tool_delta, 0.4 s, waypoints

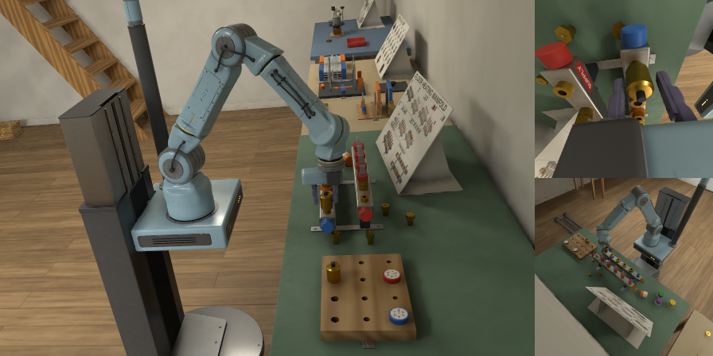R 100 653 1170, 0 100 1, -100 0 2, 41. Base. Camera 1591, -5 44 90, 99 11 0

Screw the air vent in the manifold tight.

R484508500499499394500 B500500500
